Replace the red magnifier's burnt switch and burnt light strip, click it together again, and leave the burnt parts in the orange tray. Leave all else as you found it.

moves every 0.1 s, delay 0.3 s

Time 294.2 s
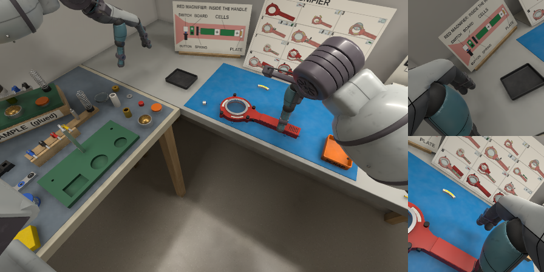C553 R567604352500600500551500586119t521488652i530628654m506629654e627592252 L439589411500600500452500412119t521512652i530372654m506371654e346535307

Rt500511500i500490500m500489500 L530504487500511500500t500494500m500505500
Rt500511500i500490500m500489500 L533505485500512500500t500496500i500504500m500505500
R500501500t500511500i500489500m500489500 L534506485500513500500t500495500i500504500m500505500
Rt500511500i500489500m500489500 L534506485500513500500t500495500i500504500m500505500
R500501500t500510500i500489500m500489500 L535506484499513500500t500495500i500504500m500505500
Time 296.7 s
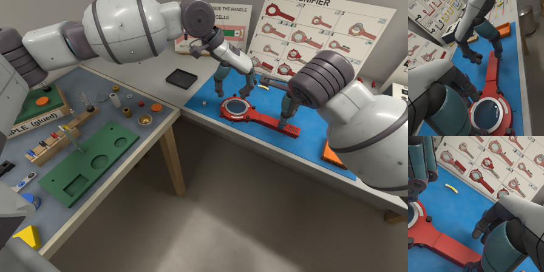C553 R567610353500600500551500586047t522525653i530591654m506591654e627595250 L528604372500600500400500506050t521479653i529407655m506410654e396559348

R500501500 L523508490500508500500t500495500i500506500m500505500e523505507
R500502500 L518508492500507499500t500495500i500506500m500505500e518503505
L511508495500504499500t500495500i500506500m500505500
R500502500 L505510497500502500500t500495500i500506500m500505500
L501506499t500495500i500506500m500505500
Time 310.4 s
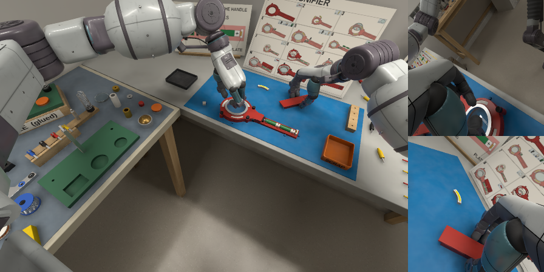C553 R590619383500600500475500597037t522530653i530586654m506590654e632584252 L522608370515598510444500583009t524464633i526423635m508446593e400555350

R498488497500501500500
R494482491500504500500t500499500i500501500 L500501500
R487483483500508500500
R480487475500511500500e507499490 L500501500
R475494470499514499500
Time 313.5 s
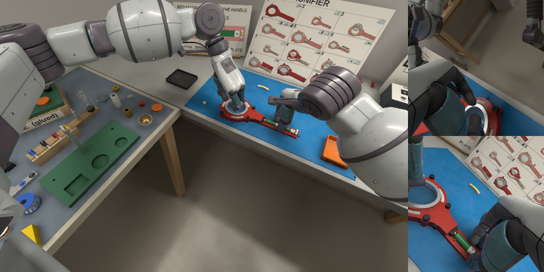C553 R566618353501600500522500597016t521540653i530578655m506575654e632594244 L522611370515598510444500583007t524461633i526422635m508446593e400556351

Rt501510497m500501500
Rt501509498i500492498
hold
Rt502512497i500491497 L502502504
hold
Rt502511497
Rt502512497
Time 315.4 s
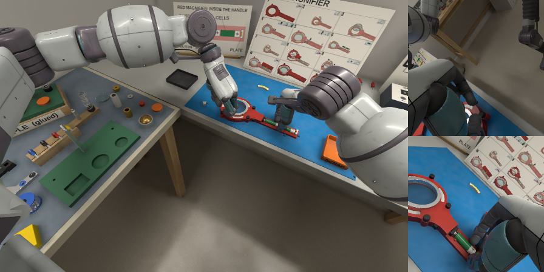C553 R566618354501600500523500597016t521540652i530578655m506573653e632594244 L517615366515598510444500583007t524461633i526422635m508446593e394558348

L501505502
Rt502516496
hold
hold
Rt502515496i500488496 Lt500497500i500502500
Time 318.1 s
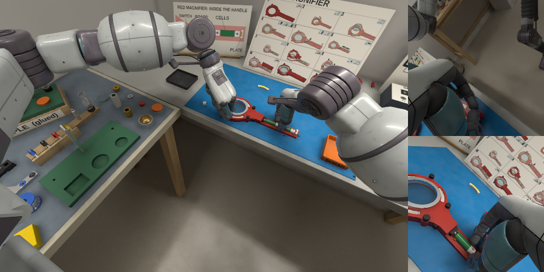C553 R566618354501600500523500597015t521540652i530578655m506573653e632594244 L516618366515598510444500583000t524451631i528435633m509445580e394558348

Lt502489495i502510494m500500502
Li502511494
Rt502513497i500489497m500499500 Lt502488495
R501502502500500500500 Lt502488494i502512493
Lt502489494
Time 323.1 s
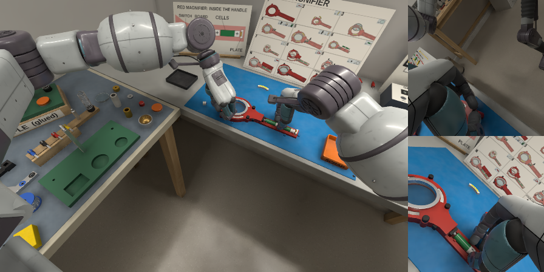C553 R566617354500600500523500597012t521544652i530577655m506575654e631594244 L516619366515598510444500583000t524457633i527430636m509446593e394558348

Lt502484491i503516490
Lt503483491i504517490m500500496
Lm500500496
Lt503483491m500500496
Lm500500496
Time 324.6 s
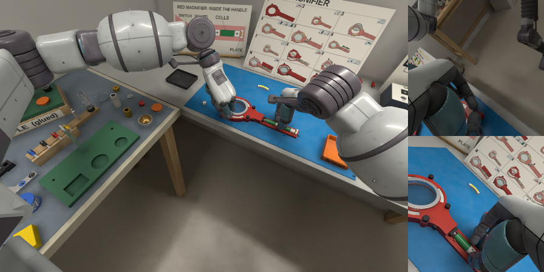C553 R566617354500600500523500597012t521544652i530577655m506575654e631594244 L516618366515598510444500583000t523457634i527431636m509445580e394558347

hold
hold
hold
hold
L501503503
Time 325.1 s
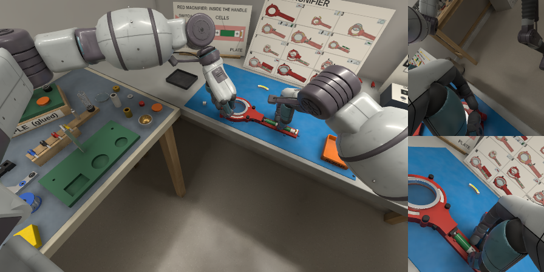C553 R566617354500600500523500597012t521544652i530577655m506575654e631594244 L516616366515598510444500583000t523457634i527431636m509444578e394558348

hold
hold
L501503502t503484491i503515491
Lt503488493i502511493
Lt503490495i502509495
Lt502492496i499507496
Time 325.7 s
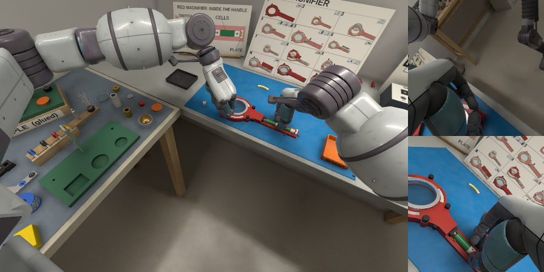C553 R566617354500600500523500597012t521544652i530577655m506575654e631594244 L516616366515598510444500583000t523457634i527431636m509444578e394558348

Lt502493497i501506497
Lt502494497i500505497
L501501502
L501499502t502495497i501504498
L501497502m500500501
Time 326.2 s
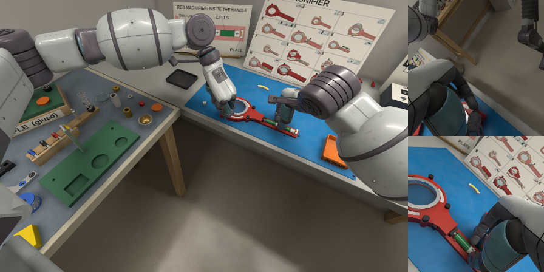C553 R566617354500600500523500597012t521544652i530577655m506575654e631594244 L516616366515598510444500583000t523457634i527431636m509444578e394558348

L502494503
L504490506499499500500m500500502
L509487510498497500500t500496498i500504498
L518489518497493501500m500501502e517495509
L528494527497488502500e526496512
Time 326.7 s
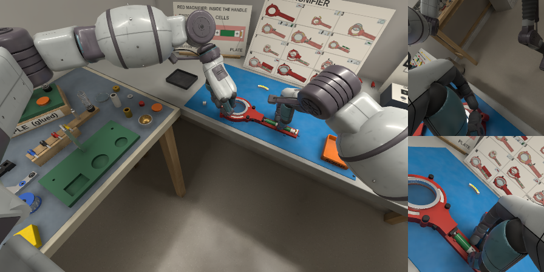C553 R566617354500600500523500597012t521544652i530577655m506575654e631594244 L516614366515598510444500583000t525457633i527431636m509444579e394557348

L538498536496484503500m500500502e536499515
L544500542495482503500i501503498m500500501e543500516
L548502544496481504500m500500501e547499515
L552501543497480504500e552497514
L557502535498482503500e553498511
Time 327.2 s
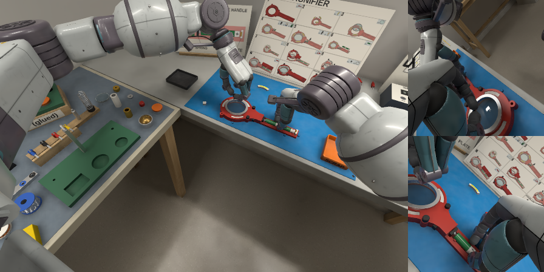C553 R566617354500600500523500597012t521544652i530577655m506575654e631594244 L532609381509599505426503567000t524457633i527431636m509445582e410556355

L560502526500484502500e554496509
L563502515501487501500e552495506
L565501505503490500500e552495504
L565503494504494500500e550497501
L564502486504497499500e547497498
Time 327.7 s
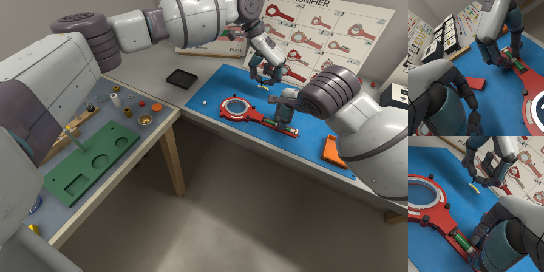C553 R566618354500600499523500597012t521544652i530577655m506575654e631594244 L558609396502600501410501543000t524457633i528431636m509445582e434555360

L562502482504499498500e546497496
L561502479505500498500e546498494
L561503477505500498500e547499492
L562503477504500498500e548498489
L561502478504500498500e550496487
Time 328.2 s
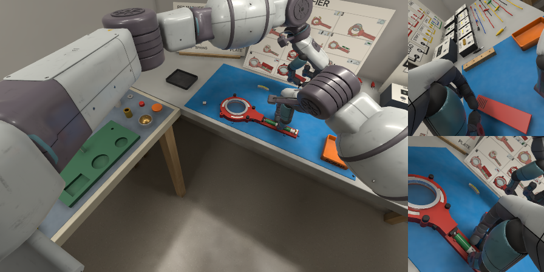C553 R566618354500600499523500597012t521544652i530577655m506575654e631594244 L592609390502600506407500536000t524457633i528431636m509445582e462552360

L558502479504500498500e548497484
L553502481504500498500e544498483
L546504484503500498500e539499483
L538507487503500498500
L529509491
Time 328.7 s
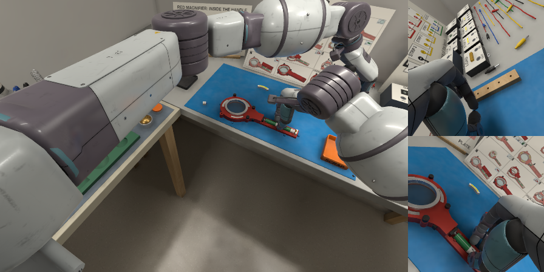C553 R566618354500600499523501597012t521544652i530577655m506575654e631594244 L624609378504599512407500536000t524457633i528431636m509445582e489551353

L518513495
L509514499501500499500
L503510501
hold
L501502502
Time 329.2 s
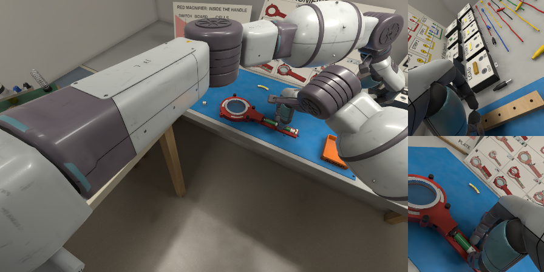C553 R565617354500600500523500597012t521544652i530577655m506575654e631594244 L639612372506599516407500536000t524457633i528431636m509445582e506552345

hold
hold
L499504503
L497505504
L496506504
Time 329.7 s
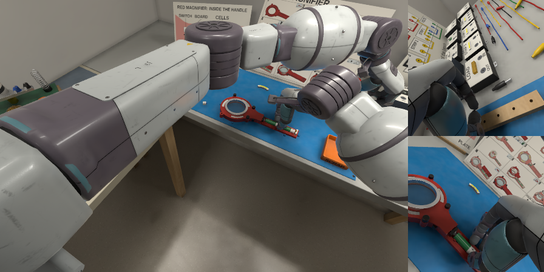C553 R566617354500600499523500597012t521544652i530577655m506575654e631594244 L639613372507598516407500536000t524457633i528431636m509445582e506553345

L497506503
L498507503
L500507503
L502507503
L502508503
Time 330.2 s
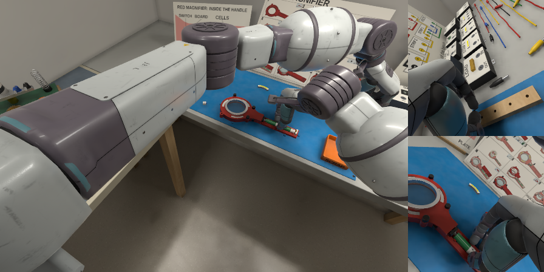C553 R566617354500600499523500597012t521544652i530577655m506575654e631594244 L637615372507598516407500536000t524457633i528431636m509445582e504554346

L502508502
L501508502
L501507502
L501506502
hold
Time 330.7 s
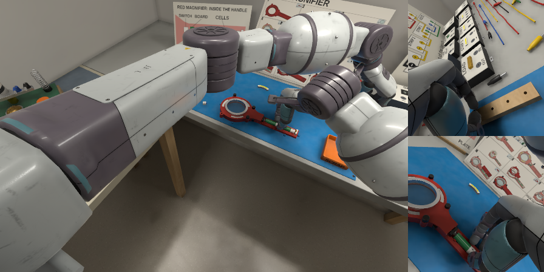C553 R566617354500600499523500597012t521544652i530577655m506575654e631594244 L638618373507598516407500536000t524457633i528431636m509445582e505555345

hold
hold
Lt501498499i500502499
Lt500499500i500501500
Lt500501500i500499500
hold
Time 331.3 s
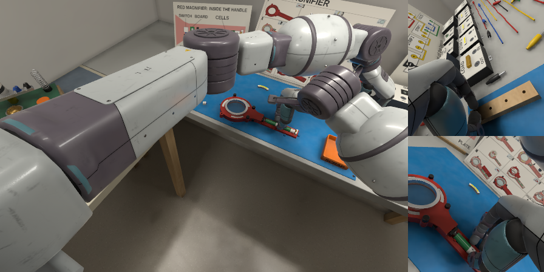C553 R566617354500600499523500597012t521544652i530577655m506575654e631594244 L638619373507598516407500536000t524457633i528430636m509445582e505556345

Lt500502500i500498500
Lt500504500i499494500m500501504
Lt500506500i499492500m500500507
Lt500504500i499494499m500500507
Lt500501500m500500506
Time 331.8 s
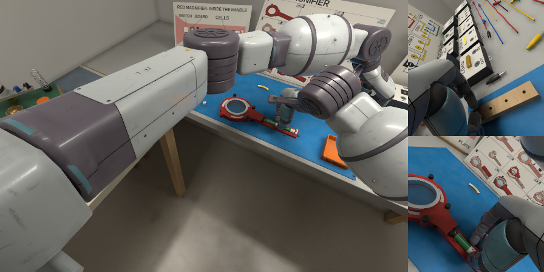C553 R566617354500600499523500597012t521544652i530577655m506575654e631594244 L638619373507598516407500536001t524458633i527429636m509445582e505556345

Lm500500504
L501499503
L501493502e500491502
L496487504m500500501
L487483507499500501500
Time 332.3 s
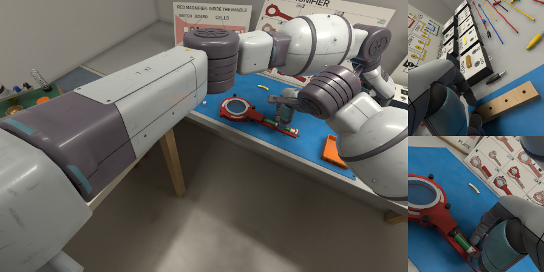C553 R566617354500600499523500597012t521544652i530577655m506575654e631594244 L638618373507598516407500536008t524462633i526422635m509446592e505556345

L474485512498500501500
L462489518497500501500
L451496523496500501500e455498520
L445499525496500502500e452498519
L442501525496500502500e450502516
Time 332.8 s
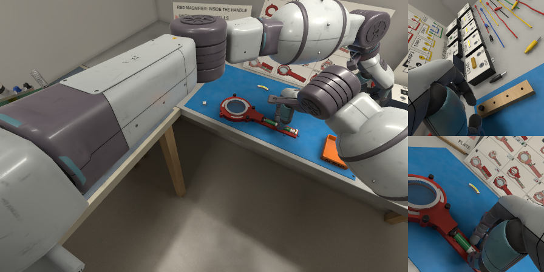C553 R566618354500600500523500597012t521544652i530577655m506575654e631594244 L627610377506599515407500536008t524462633i526422635m509446593e494552351

L442503524495500502500e450506512
L442504526495500502500e453504510
L442504526495500502500e455501508
L442503525495500502500
L442502523496500502500
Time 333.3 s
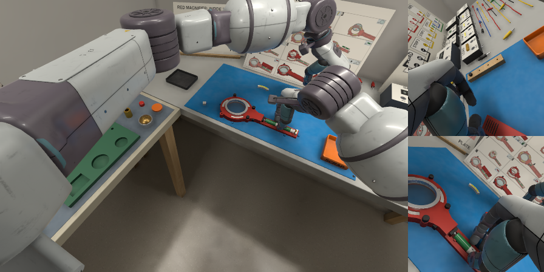C553 R566618354500600500523500597012t521544652i530577655m506575654e631594244 L600609387504599510407500535008t524462633i526422635m509446593e472552358

L440504520497500502500e452503501
L439504517498498502500e449499500
L440503511499497501500e445498497
L441503502501495500500e439498493
L446503494503494499500e436497489
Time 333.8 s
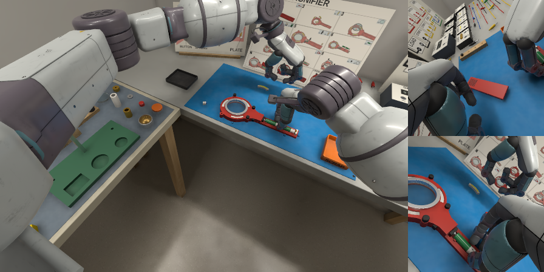C553 R566617354500600499523500597012t521544652i530577655m506575654e631594244 L567609398502600505406500535008t524462633i526422635m509446593e446553361

L453503486505493498500e439496486
L462504483506493498500e447496485
L470506485505494498500e458497486
L479510490503496499500e471499489
L489511496
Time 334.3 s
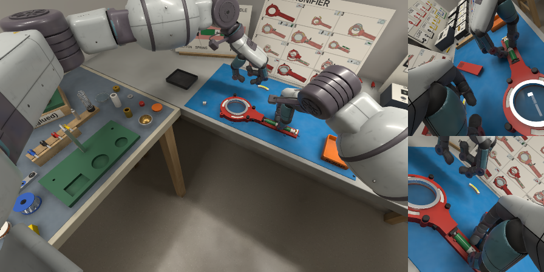C553 R566618354500600499523500597012t521544652i530577655m506575654e631594244 L538609395503599512403500524008t524462633i526422635m509446593e413552356

L496511499500500500500
L500508501
hold
hold
hold
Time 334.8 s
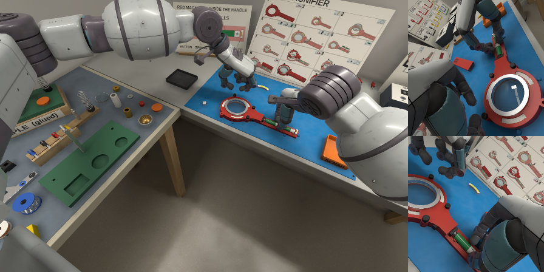C553 R566618354500600500523500597012t521544652i530577655m506575654e631594244 L530613390504598518402500520008t524462633i526422635m509446593e399552351

L501508501
L501515501
L501516501
L501513502
L501510502
L501508502
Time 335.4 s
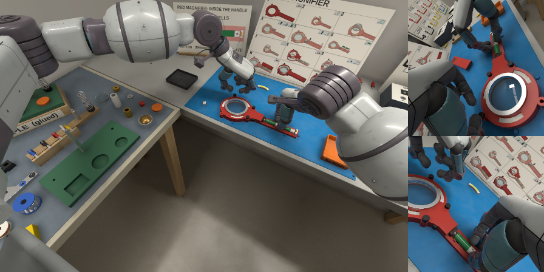C553 R566618354500600500523500597012t521544652i530577655m506575654e631594244 L530616390504598517402500520008t524462633i526422635m509446593e399553351

hold
hold
hold
hold
Lt500498500i500502500
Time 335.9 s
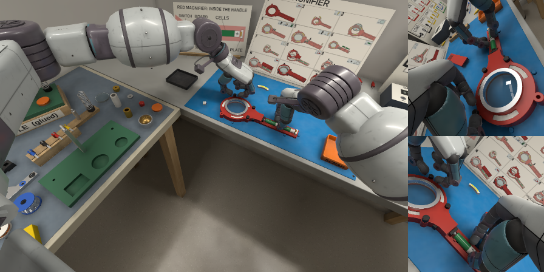C553 R566618354500600499523500597012t521544652i530577655m506575654e631594244 L530619390504598517402500520008t524462633i526422635m509446593e399555351

Lt500495500i500505500
hold
Lt500496500i501505500
Lt500497500i501505500
Lt500497500i501505500
Lt500502500i500505500
Lt500500499i500501500
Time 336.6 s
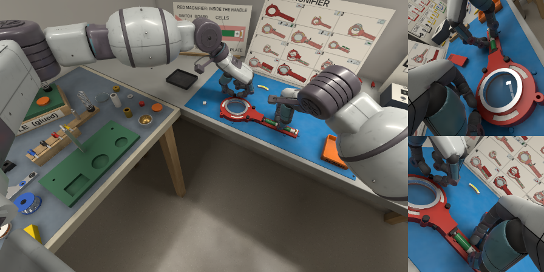C553 R566618354500600499523500597012t521544652i530577655m506575654e631594244 L530619390504598517402500520000t524457633i527427635m509446593e399555351

Lt501494497i501505497m500500498
L500503502t502487494i502510493m500501496
Lt502483492i503515491
Lm500500496
Lt502483491i503516490m500500496
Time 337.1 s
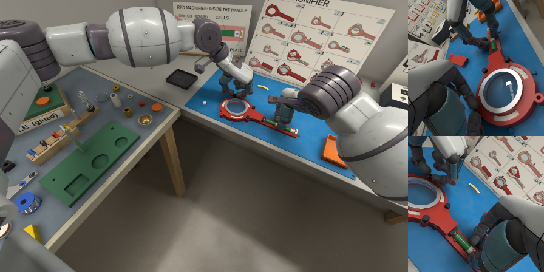C553 R566618354500600500523500597012t521544652i530577655m506575654e631594244 L530619390504598517402500520000t524457633i527431636m509446593e399555351

Lm500500496
Lm500500496
hold
L500502501t504483491m500500496
L500500502
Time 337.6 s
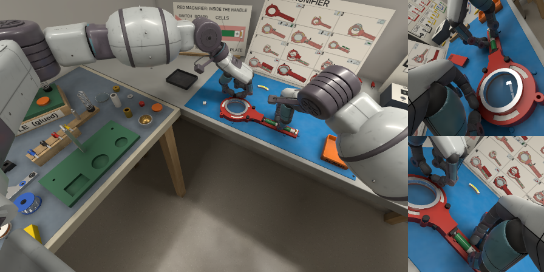C553 R566618354500600499523500597012t521544652i530577655m506575654e631594244 L530619390504598517402500520000t523456634i531431636m509446585e399555351

L501499502m500500497
L501498501m500499498
L501497501
L501497502
L501497502i500516490m500499499
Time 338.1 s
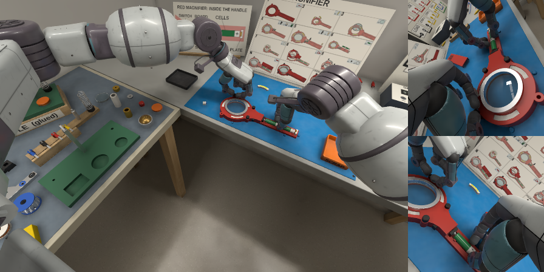C553 R566617354500600499523501597012t521544652i530577655m506575654e631594244 L530619390504598517402500520000t523455634i531431636m509446581e399554351

L501497501
hold
hold
L501502502
hold
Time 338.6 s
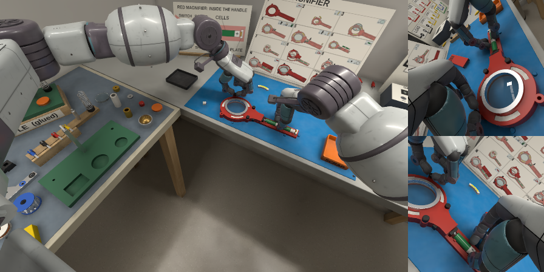C553 R566618354500600499523501597012t521544652i530577655m506575654e631594244 L530617390504598518402500520000t524456634i527431636m509444579e399554351

Lt503484490i503515491
L501501502t503485491i503513492
Lt503487492
Lt503488493i499512492
Li500511493
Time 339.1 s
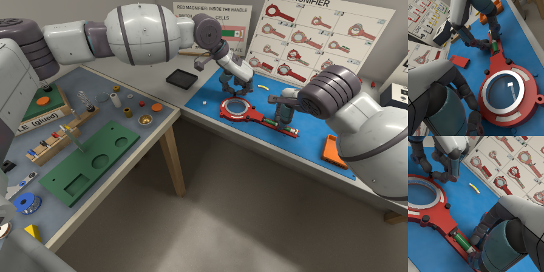C553 R566618354500600499523501597012t521544652i530577655m506575654e631594244 L530617390504598517402500520000t524455634i529431636m509444579e399554351

Lt502489494i501511494
Li502510494
Lt501490495i501509495
Lt501492496i501507496
Lt501493497i501506497
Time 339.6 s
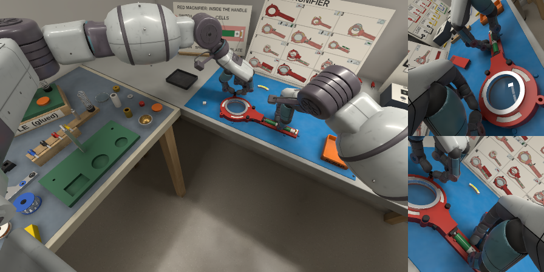C553 R566618354500600499523501597012t521544652i530577655m506575654e631594244 L530616390504598517402500520000t525456634i527431636m509444579e399554351

Lt501494497i501505497
Lt501495497
Li501504498
L501502502t500496498
L501501502i501503498m500500501
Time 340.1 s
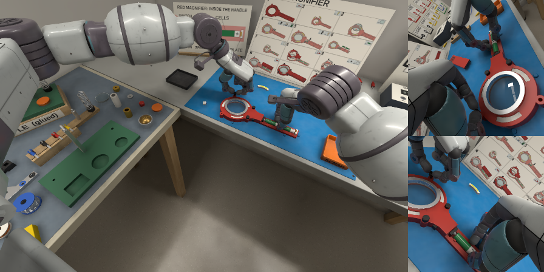C553 R566618354500600499523500597012t521544652i530577655m506575654e631594244 L530616390504598517402500520000t525456634i527431636m509444579e399554351

L501499502
L501496502m500500502
L501494503
L504491504499500501500i500503499m500500502
L509489506498501501500t500497498e511492506
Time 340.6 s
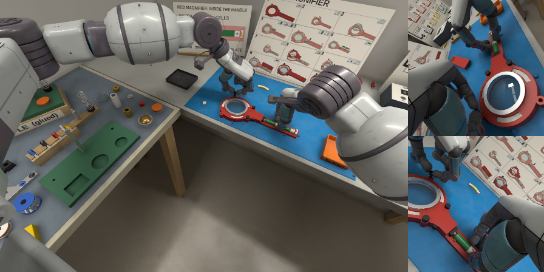C553 R566618354500600499523501597012t521544652i530577655m506575654e631594244 L530615390504598517402500520000t525456634i528430636m509444580e399553351

L519490512496503502500m500501501
L530493518495505502500
L541498522493507502500
L549501522493508503500
L555502514495507502500e566501513
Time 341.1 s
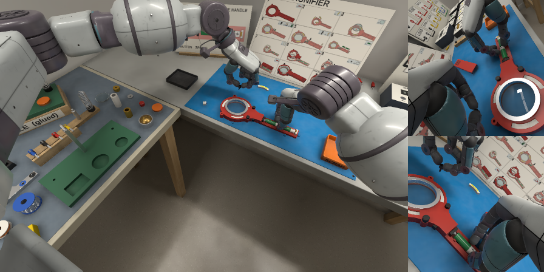C553 R566618354500600500523500597012t521544652i530577655m506575654e631594244 L536610393503599513403500523000t525456633i527430636m509445582e404551353

L559501503497505501500e562499509
L559501493499503500500e555499505
L559502486501502500500e549500501
L557501481503501499500e544498500
L556503478504500499500e539498498
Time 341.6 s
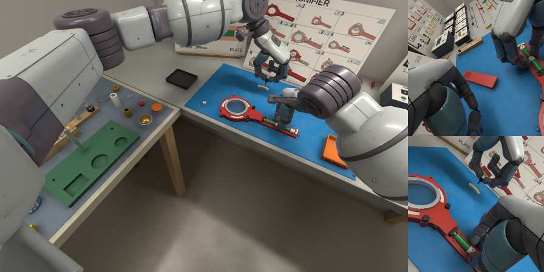C553 R565617354500600499523501597012t521544652i530577655m506575654e631594244 L563609398501600503406500534000t525456633i527430636m509445582e436553360

L555503476504500498500e538498497
L555503476504500498500e539499495
L554502476504500498500e540499493
L554502475504500498500e542496492
L553502477504500498500
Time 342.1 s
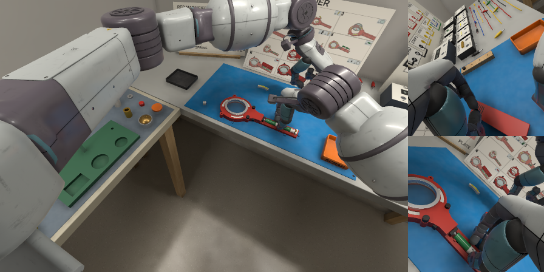C553 R566617354500600499523501597012t521544652i530577655m506575654e631594244 L596609385503600508407500536000t525456633i527430636m509445582e466552359

L550503478504500498500
L545504481
L538506484503500499500e532498488
L531509487503500499500e525499489
L524511491e518503490
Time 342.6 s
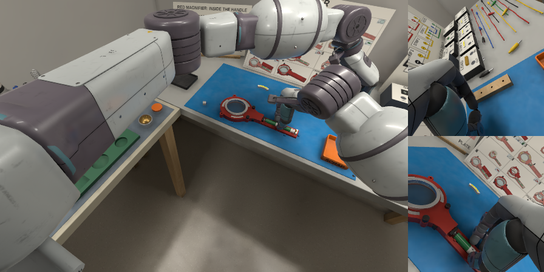C553 R566617354500600499523501597012t521544652i530577655m506575654e631594244 L623609372505599513407500536000t525456633i527430636m509445582e489551353

L514513496501500499500e510505494
L506513499
L502509501
L501505502500500499500
hold
